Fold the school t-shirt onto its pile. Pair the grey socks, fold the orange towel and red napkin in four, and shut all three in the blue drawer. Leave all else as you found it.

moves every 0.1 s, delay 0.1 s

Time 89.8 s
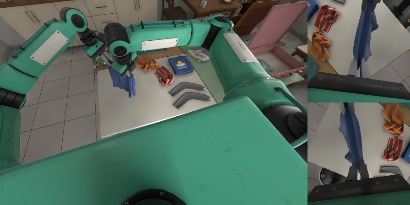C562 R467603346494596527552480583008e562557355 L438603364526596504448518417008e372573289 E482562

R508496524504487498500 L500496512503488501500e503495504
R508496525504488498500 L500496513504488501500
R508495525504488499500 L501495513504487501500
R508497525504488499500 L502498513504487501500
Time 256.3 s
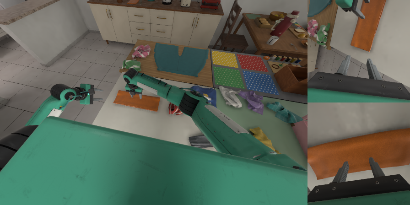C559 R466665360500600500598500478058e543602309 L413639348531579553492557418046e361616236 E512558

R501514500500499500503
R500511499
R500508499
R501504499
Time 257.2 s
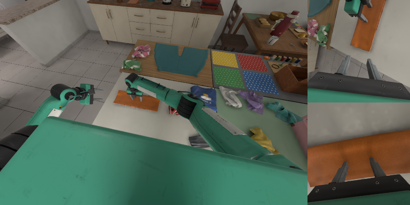C559 R465673361500600500598500480061e541604307 L413639348531579553492557418046e361616236 E512558

R501502499
R500502498
R500502498
R501502499501500500497
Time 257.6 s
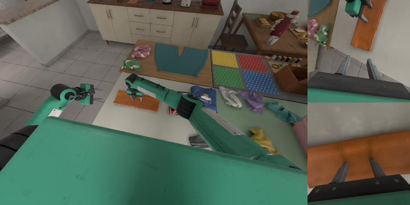C559 R465674360500600500598500480061e540605306 L413639348531579553492557418046e361616236 E512558

R501502499
R501502499
R501501499500500500495
R501501499
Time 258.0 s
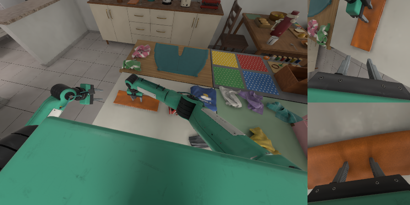C558 R465675361500600500598500480053e540605306 L413639348531579553492557418046e361616236 E512558

R501502499
hold
R501502499500500500493
hold
hold
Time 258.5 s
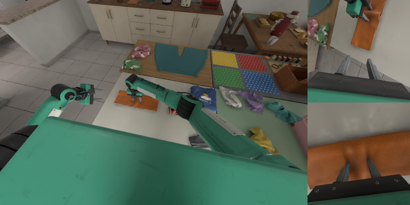C558 R465675361500600500598500480047e540605306 L413639348531579553492557418046e361616236 E512558

hold
R501502499500500500494
hold
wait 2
R501502499500500500494
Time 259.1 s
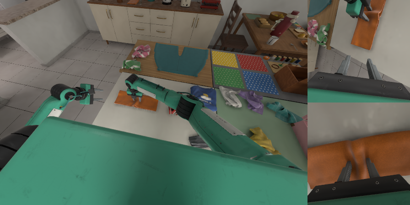C558 R465675361500600500598500480041e540605306 L413639348531579553492557418046e361616236 E512558

hold
hold
hold
R502502499500501500493
hold
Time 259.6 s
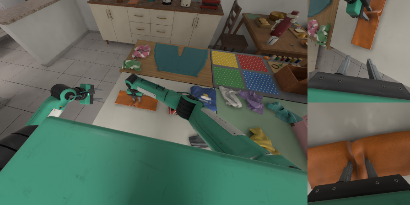C558 R465675361500600500598500480029e540605306 L413639348531579553492557418046e361616236 E512558

hold
hold
R501502498500500500494
hold
hold
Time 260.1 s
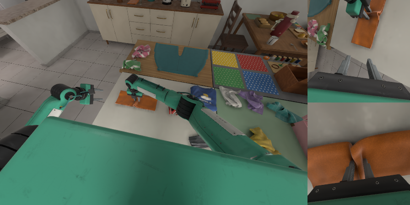C558 R465675361500600500598500479024e540605306 L413639348531579553492557418046e361616236 E512558

hold
R502502499500500500493
hold
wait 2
R502503499500500500493
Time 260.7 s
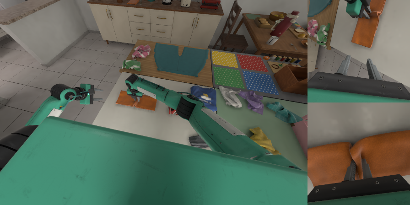C558 R465675361499600501598501480018e540605306 L413639348531579553492557418046e361616236 E512558

hold
hold
R502502499
R502502499499500499493
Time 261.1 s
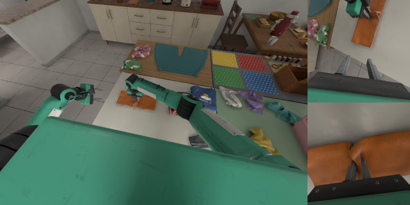C558 R465675361499600501598501480014e541605306 L413639348531579553492557418046e361616236 E512558

R501502499499500499493
R501502499500500500495
R502502498500500500495
R502503498500500500495
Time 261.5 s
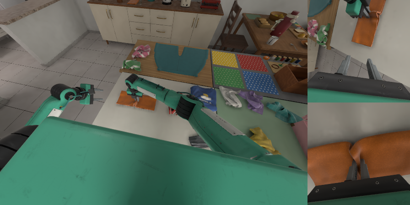C558 R465675361500600500598500480010e540605306 L413639348531579553492557418046e361616236 E512558

hold
R502502499
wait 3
R501496499
R501493499
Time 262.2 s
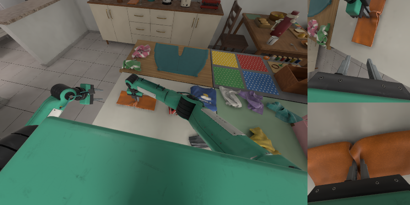C558 R465675361500600500598500480009e540605306 L413639348531579553492557418046e361616236 E512558

R502488498
R502481498500501500500
R502475498
R502472497
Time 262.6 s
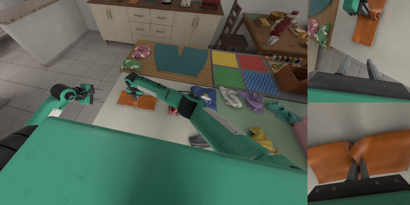C559 R466668360500600500598500479009e543603308 L413639348531579553492557418046e361615236 E512558

R502471497
R502470496
R503471495500500500500e508490506
R504471495501500501500e509490507
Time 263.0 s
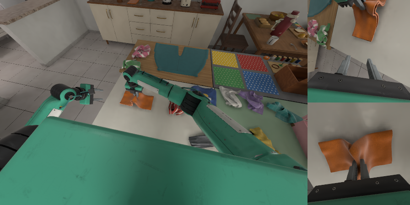C559 R466656359500600500598500479009e547600310 L413639348531579553492557418046e361616235 E512558

R504471494e510492505
R504472492500500502500e509494504
R505472491500500502500
R506472490500500503500
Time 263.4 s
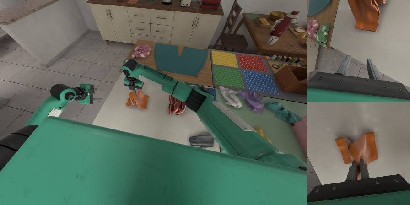C559 R468643357497600501598503479009e552597312 L413639348531579553492557418046e361615236 E512558

R508474487500500503500
R510477485501500503500
R513482482501500503500
R515486479500500503500
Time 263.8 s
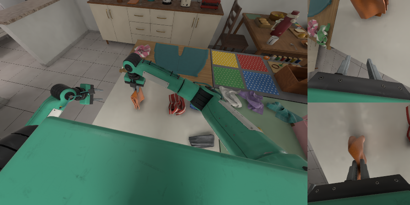C559 R471633351493600502597508479009e560598312 L413639348531579553492557418046e361616235 E512558

R517490478500500503500
R517491478500500503500
R517492478500500503500e525501498
R518494477500500502500e529492501
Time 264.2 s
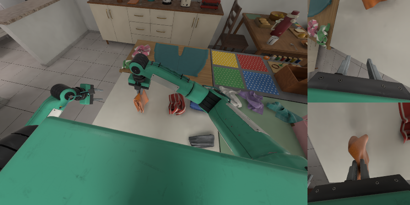C559 R478629343489599503597512479009e568601311 L413639348531579553492557418046e361616236 E512558

R518494477500500502500e527494499
R517495477500500503500
R517497476
R517497476501500502500
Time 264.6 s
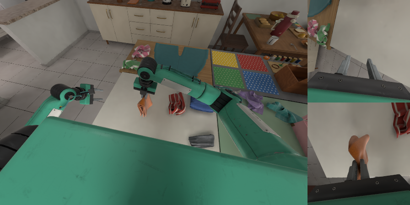C558 R486627332485599503596516479009e582601309 L413639348531579553492557418046e360616236 E512558

R516498476e525495496
R516500475500500502500e525489498
R516502475
R515503475500500502500
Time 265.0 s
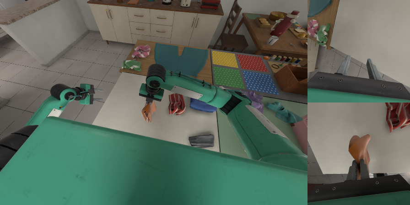C558 R493627322482598504596518479009e592600306 L413639348531579553492557418046e360616236 E512558

R514505474
R513506475500500501500
R511506478
R509506482500500501500
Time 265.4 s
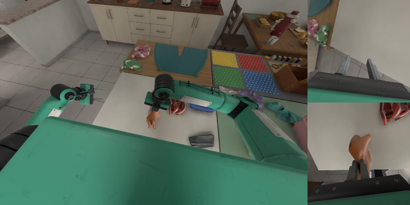C558 R499629311481598505596520479009e598604302 L413639348531579553492557418046e360616236 E512558

R506505486
R504503490
R503501494
hold
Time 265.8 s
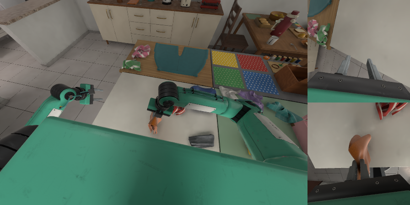C558 R501631306480598505596520479009e601605300 L413639348531579553492557418046e360616236 E512558

hold
hold
hold
hold
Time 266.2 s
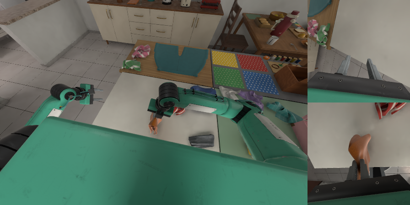C558 R501631306480598504596520479009e601605299 L413639348531579553492557418046e360616236 E512558

hold
hold
hold
hold
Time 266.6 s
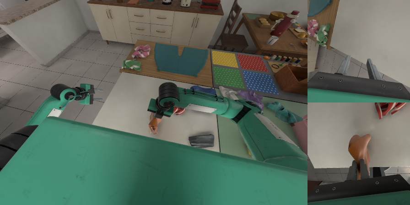C558 R501631306480598504596520479009e601605299 L413639348531579553492557418046e360616236 E512558

hold
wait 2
R501502499501500502500
R502505499501500503500
R504509499501499504500
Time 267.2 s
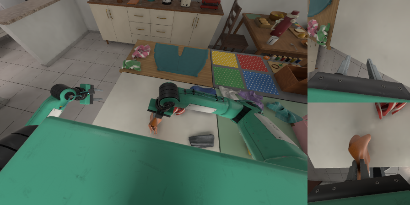C558 R501632306479598505595522479009e602606298 L413639348531579553492557418046e360616236 E512558

R507511498501499505500
R510512497501500506500
R514512496501500506500
R517510496501500506500
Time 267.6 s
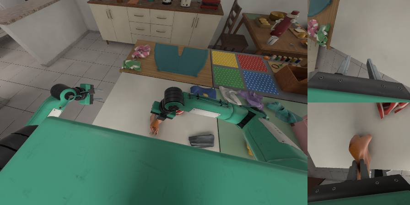C558 R504637306472596506594529480009e610610290 L413639348531579553492557418046e360616236 E512558

R519508495502500506500
R520507495502500505500
R519507495501500505500
R518508495501500505500
